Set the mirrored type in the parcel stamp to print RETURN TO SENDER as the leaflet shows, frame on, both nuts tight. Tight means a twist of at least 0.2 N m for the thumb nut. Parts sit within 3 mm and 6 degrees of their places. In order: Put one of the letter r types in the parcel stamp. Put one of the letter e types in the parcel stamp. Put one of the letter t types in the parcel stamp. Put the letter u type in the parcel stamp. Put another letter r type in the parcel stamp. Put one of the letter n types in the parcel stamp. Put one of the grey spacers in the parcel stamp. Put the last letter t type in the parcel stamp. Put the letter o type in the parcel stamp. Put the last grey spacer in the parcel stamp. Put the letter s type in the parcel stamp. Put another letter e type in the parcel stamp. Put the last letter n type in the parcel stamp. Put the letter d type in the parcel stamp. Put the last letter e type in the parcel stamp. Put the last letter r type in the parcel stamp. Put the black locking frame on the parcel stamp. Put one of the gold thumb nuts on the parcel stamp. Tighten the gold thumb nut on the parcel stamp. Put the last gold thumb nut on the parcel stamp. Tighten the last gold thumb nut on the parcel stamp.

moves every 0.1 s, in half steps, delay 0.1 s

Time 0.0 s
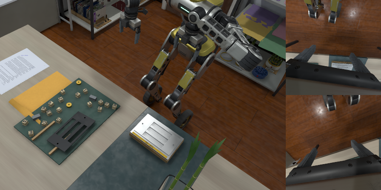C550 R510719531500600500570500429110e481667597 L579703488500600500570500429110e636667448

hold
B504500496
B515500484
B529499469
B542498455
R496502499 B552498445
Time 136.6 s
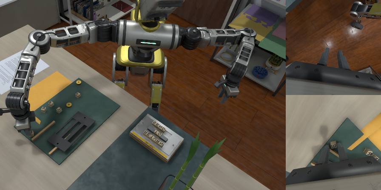C550 R406759397500600500471500596026e413689468 L634742452500600500483500599028e662690518

R500530500500502500500
R500528500
R500516500
hold
hold
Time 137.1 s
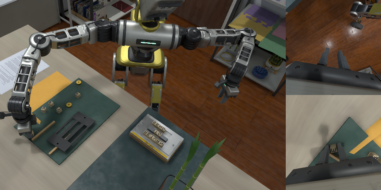C550 R406765397500600500472500596026e413691466 L634742452500600500483500599028e662690518

R500500500500500500487
hold
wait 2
R500498500
R500486500
R502470500
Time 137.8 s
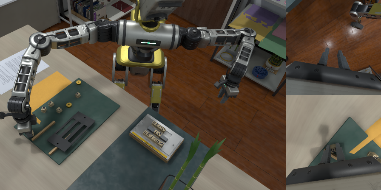C550 R406765397500600500472500596017e413691466 L634742452500600500483500599028e662690518

R506448501500498500500
R516432502502494500500
R552442504502478498500
R590464503502464498500
R610484506502456498500
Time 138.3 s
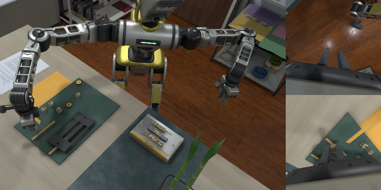C550 R414751398500600500461500592017e412687469 L634742452500600500483500599028e662690518

R620496507503452496500
R622500506503450496500e518488472
R622502506503452496500e523486467
R622500508503452496500e525490465
R622502508501450494500e532490458
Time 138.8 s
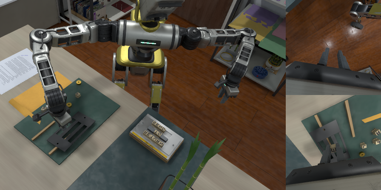C550 R447750399501600503425499566017e416684464 L634742452500600500483500599028e662690518

R622500506501452494500e539492453
R622500508501452496500
R622500508501452496500
R622500506501452494500
R620500506501452494500
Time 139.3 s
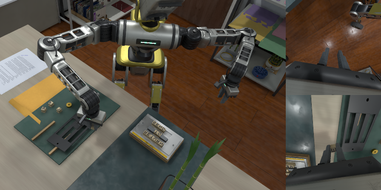C550 R481750401503600505403502525017e427682451 L634742452500600500483500599028e662690518

R620500507501452494500
R622500508501452494500e580498453
R622500506499452494500e587498456
R622498506499452494500
R620500507499452494500
